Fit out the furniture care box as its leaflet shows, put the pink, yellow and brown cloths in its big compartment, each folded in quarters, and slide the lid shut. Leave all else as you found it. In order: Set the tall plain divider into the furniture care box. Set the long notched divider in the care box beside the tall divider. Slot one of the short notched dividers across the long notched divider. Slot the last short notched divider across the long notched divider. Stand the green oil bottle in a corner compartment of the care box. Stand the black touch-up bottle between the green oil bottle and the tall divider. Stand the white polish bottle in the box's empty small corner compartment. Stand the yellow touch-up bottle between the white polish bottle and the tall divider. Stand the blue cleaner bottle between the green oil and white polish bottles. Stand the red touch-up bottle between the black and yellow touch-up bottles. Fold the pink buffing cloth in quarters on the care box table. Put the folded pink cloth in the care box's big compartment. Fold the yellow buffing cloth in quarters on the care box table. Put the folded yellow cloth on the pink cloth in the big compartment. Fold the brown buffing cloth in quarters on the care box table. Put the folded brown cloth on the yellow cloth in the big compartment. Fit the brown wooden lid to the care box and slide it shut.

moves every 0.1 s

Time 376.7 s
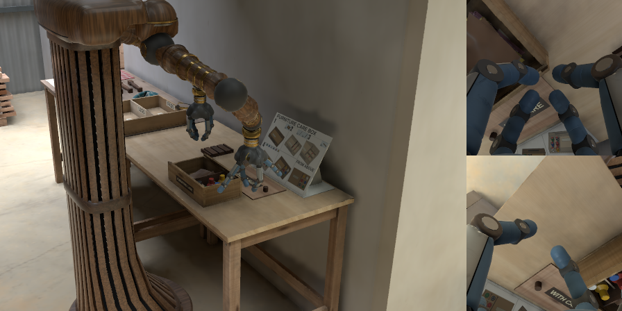C523 R522757785500600500445500584033t500474679i643500660m500526679r354500657e501635697 L464753910499600500437500577031t500528676i522500675m500477676r477500676e397656985

L516500487500486500500
L519500485500484499500
L520501483501483499500
L521502484501483499500
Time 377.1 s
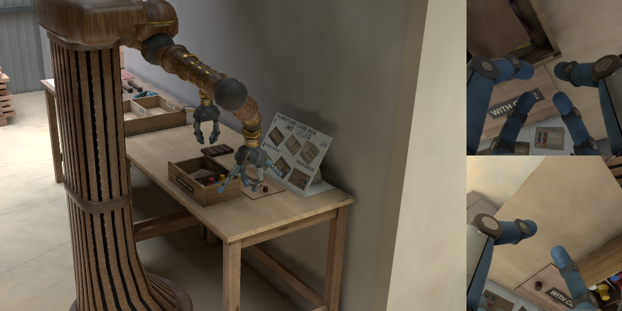C523 R522757785500600500445500584033t500474679i643500660m500526679r354500657e501635697 L473753904500600500421499561042t500531679i531500678m500469678r469500678e404663980

L521502484500483500500
L520502484500483500500e519514483
L520502484500483499500e519512483
L521502484500483499500
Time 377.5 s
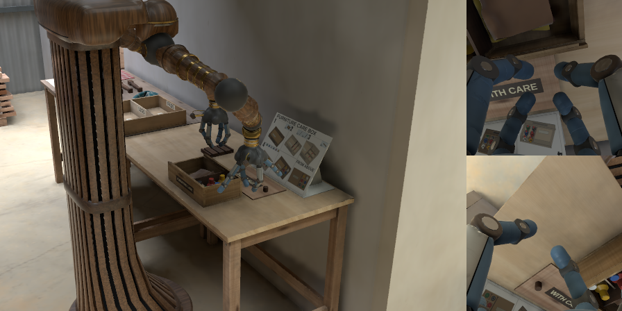C523 R522757785500600500445500584033t500474679i643500660m500526679r354500657e501635697 L482754897499600500407499538042t500531679i531500678m500469678r469500678e412670972

L521502484500483499500
L520502483500484499500
L520502484500484499500
L520502484500483499500
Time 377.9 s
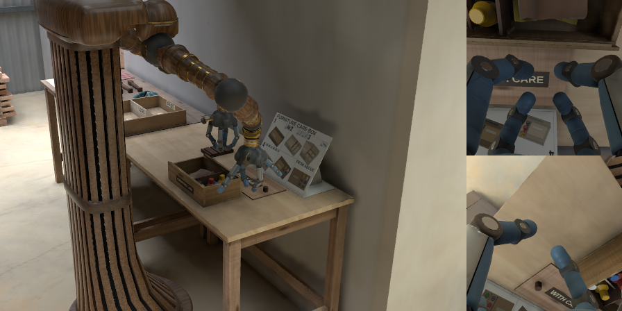C523 R522757785500600500445500584033t500474679i643500660m500526679r354500657e501635697 L492756890499600500401499513042t500531679i531500678m500469678r469500678e420676964

L520503484500483499500e518509479
L520503484500483499500e518507479
L521502483500483499500e518507478
L522502483500483499500
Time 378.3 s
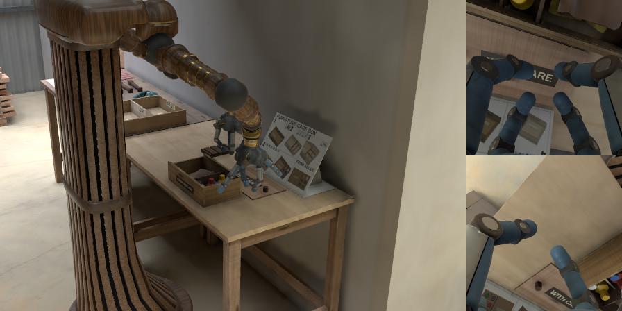C523 R522757785500600500445500584033t500474679i643500660m500526679r354500657e501635697 L502757883499600500401499487042t500531679i531500678m500469678r469500679e428680955

L522503483500483499500
L522503483500483499500
L522503483500484499500
L522503482500484499500e519501476
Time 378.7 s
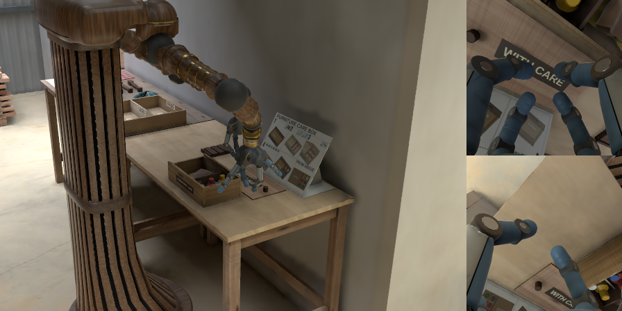C523 R522757785500600500445500584033t500474679i643500660m500526679r354500657e501635697 L513759875499600500408499462042t500531679i531500678m500469678r469500679e435683944

L521504482500483499500e519500476
L521503483500483498500
L520504483500483499500
L520505483500483499500
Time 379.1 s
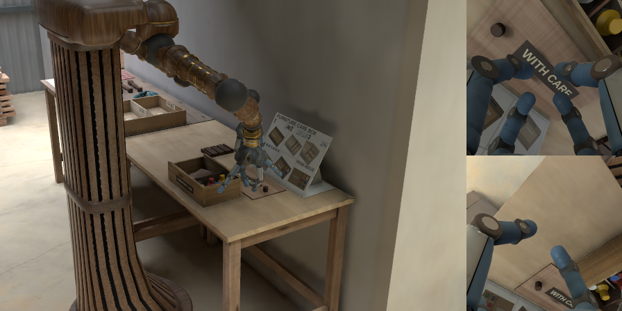C523 R522757785500600500445500584033t500474679i643500660m500526679r354500657e501635697 L523761868499600500421499439042t500531679i531500678m500469678r469500679e443683933

L520505484500483499500
L518506486500483498500
L517507487500484498500e513497477
L515508487500484499500
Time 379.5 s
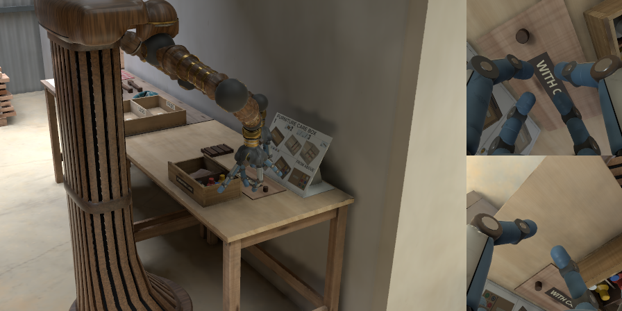C523 R522757785500600500445500584033t500474679i643500660m500526679r354500657e501635697 L532764861499600500439499421042t500531679i531500678m500469678r469500679e449683923

L514509488500483499500
L512513489500483499500
L511518491500483499500
L509522492500484499500
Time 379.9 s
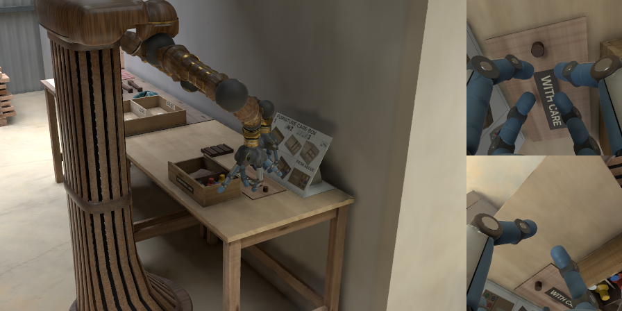C523 R522757785500600500445500584033t500474679i643500660m500526679r354500657e501635697 L538770856499600500462499408042t500531679i531500678m500469678r469500678e452683913

L507521493500486499500
L505517495500489498500
L503511497500492498500
L500507499500495499500
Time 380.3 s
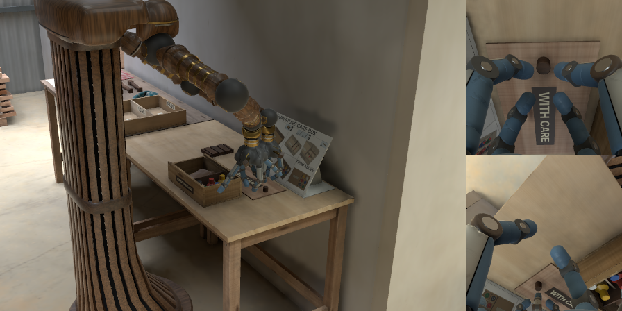C523 R522757785500600500445500584033t500474679i643500660m500526679r354500657e501635697 L541778854499600500479500402042t500531679i531500678m500469678r469500679e453685905

L499502500
L499500500
hold
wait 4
L498498500
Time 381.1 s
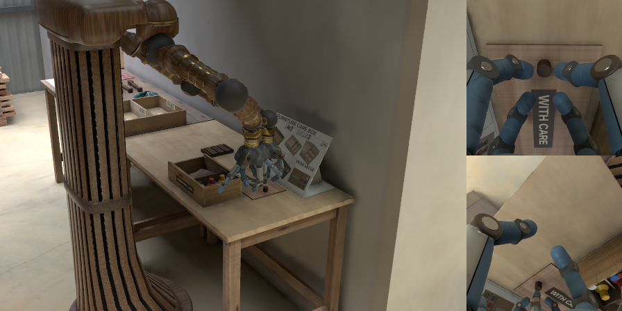C523 R522757785500600500445500584033t500474679i643500660m500526679r354500657e501635697 L542779853500600500480500402042t500531679i531500678m500469678r469500679e453685905

hold
hold
L498501501
L498509501e504497494
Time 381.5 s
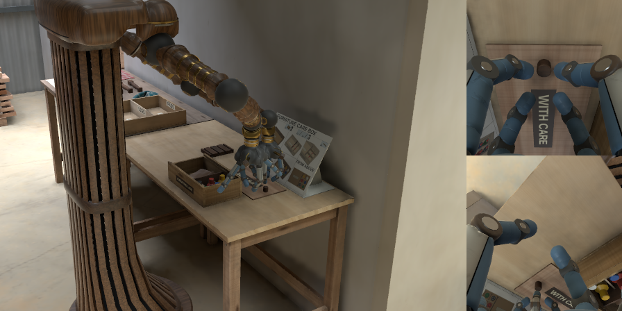C523 R522757785500600500445500584033t500474679i643500660m500526679r354500657e501635697 L542779853500600500480500402042t500531679i531500678m500469678r469500679e453685905

L498517500
L498521500500501499500
L498521500
L498516501
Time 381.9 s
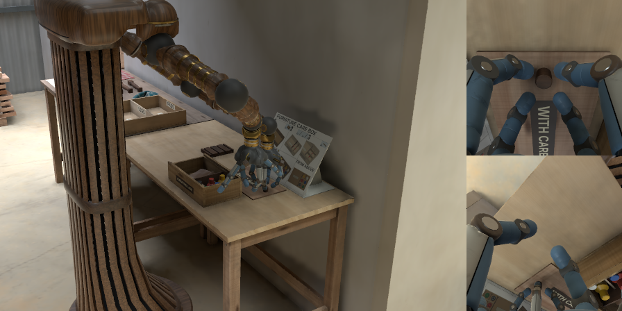C523 R522757785500600500445500584033t500474679i643500660m500526679r354500657e501635697 L542788853500600500479500402042t500531679i531500678m500469678r469500679e453686901

L497510500
L498508501
L498507501
hold
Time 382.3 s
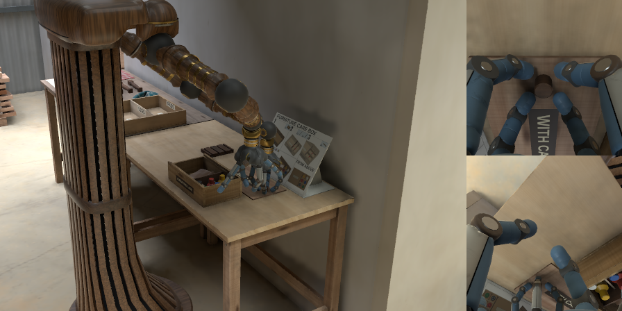C523 R522757785500600500445500584033t500474679i643500660m500526679r354500657e501635697 L541793853500600500479500402041t500530679i531500678m500469678r469500678e453687898

L499500500t500501500
hold
hold
L498500500t500496501i496500501m500504501r504500501
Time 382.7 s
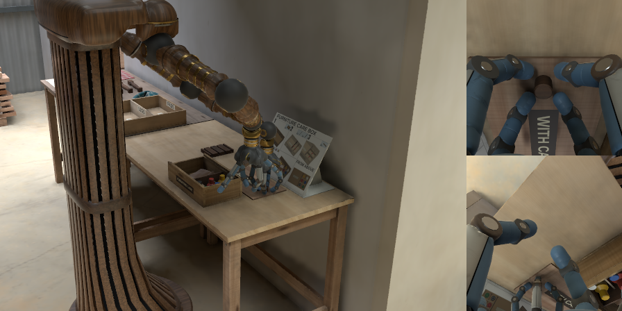C523 R522757785500600500445500584033t500474679i643500660m500526679r354500657e501635697 L542793853500600500479500402041t500530678i531500678m500469678r469500678e453687898

hold
Lt500495500i495500500m500505500r505500500
Lt500494500i494500500m500506500r506500500
Lt500494500i494500500m500506500r506500500
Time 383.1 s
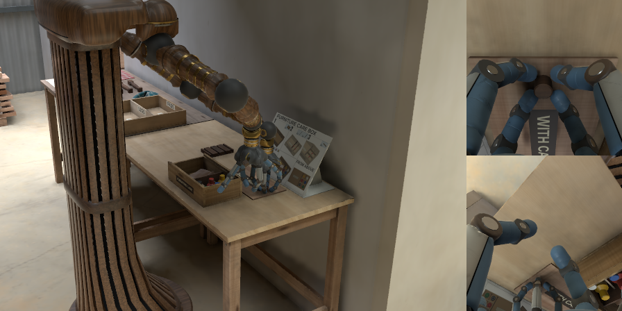C523 R522757785500600500445500584033t500474679i643500660m500526679r354500657e501635697 L542792853500600500479500402028t500523679i525500679m500476679r475500679e453687898

Lt500495500i494500500m500505500r505500500
Lt500494500i494500500m500506500r506500500
Lt500494500i494500500m500501500r506500500
Lt500498499i498500499m500502499r502500499
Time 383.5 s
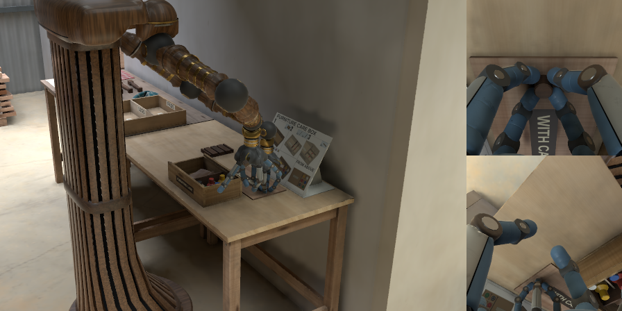C523 R522757785500600500445500584033t500474679i643500660m500526679r354500657e501635697 L542792853500600500479500402022t500519680i521499680m500478680r480500680e453687898

Lt500490493i485500491m500516491r514500491
Lt500482488i473501482m500529482r526501483
Lt500476484i466500476m500535476r533500476
Lt500477485i467500477r533500477
Lm501534478r532500478
Lt500478486
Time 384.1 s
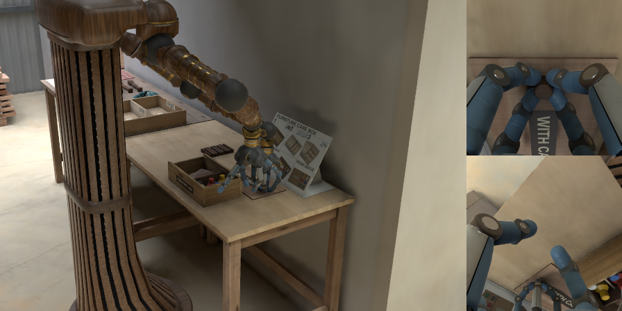C523 R522757785500600500445500584033t500474679i643500660m500526679r354500657e501635697 L542793853500600500479500402018t500518678i519500678m499480678r481500678e453687898

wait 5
L498497500
L498494500
L499490501
L498488501
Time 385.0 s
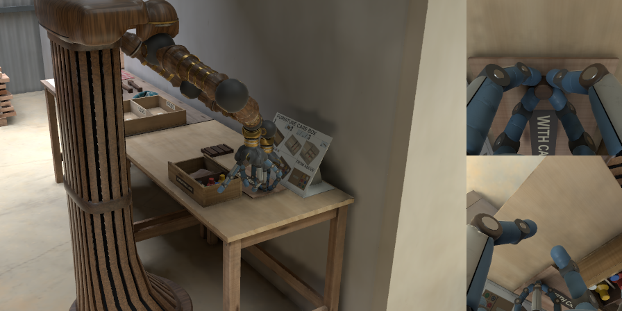C523 R522757785500600500445500584033t500474679i643500660m500526679r354500657e501635697 L542790853501600500479500402018t500517678i519500678m499480679r481500678e453687900

L498487501
L498487501
L499487500
L498488500
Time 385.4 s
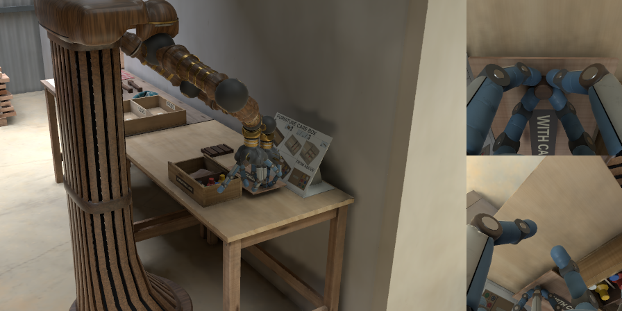C523 R522757785500600500445500584033t500474679i643500660m500526679r354500657e501635697 L542786853501600499479499402018t500517678i519500678m499480679r481500678e452687903

L498492500
hold
L498498500501500501500
Li468499478m501535476r532499478e507493494
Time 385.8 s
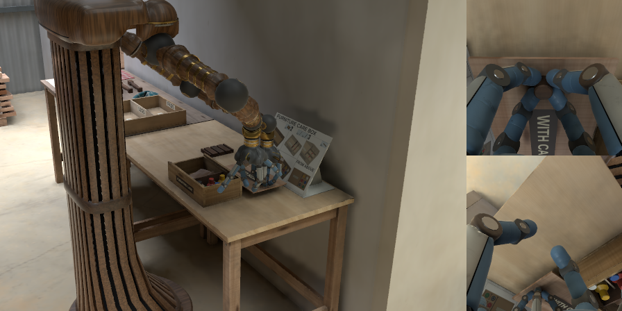C523 R522757785500600500445500584033t500474679i643500660m500526679r354500657e501635697 L541784853500600499479499402018t500517678i519500678m499480679r481500678e452686903

hold
hold
L498499501
hold
hold
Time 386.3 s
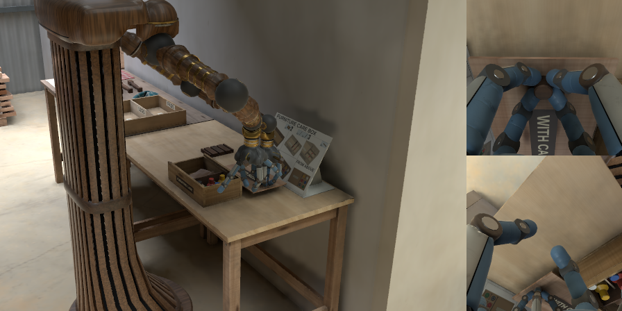C523 R522757785500600500445500584033t500474679i643500660m500526679r354500657e501635697 L541784853500600499479499402018t500517678i519500678m500480679r481500678e453686903

L498499501502500500500
hold
hold
hold
